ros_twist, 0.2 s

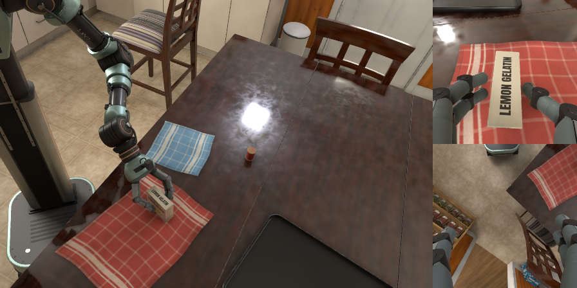R 623 10 1387, 0 0 -100, 0 100 0, 126, tips 0 -75 146, 12 74 147, -12 74 147. L 482 436 967, 68 35 -64, 45 -89 0, 44, tips 0 31 145, 12 -30 147, -12 -30 147. Camera 989 332 1812, -59 30 -75, 34 93 11

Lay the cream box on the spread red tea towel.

right_twist: {linear: {x: 0.000, y: 0.000, z: 0.000}, angular: {x: 0.00, y: 0.00, z: 0.00}}
right_gripper: {position: 0.126}
right_thumb: {thumb_x: 0.000, thumb_y: 0.000, thumb_z: 0.000}
right_index: {index_x: 0.000, index_y: 0.000, index_z: 0.000}
right_middle: {middle_x: 0.000, middle_y: 0.000, middle_z: 0.000}
left_twist: {linear: {x: -0.008, y: -0.003, z: 0.014}, angular: {x: 0.00, y: 0.00, z: 0.00}}
left_gripper: {position: 0.048}
left_thumb: {thumb_x: 0.000, thumb_y: 0.020, thumb_z: 0.000}
left_index: {index_x: 0.000, index_y: -0.021, index_z: 0.000}
left_middle: {middle_x: 0.000, middle_y: -0.022, middle_z: 0.000}
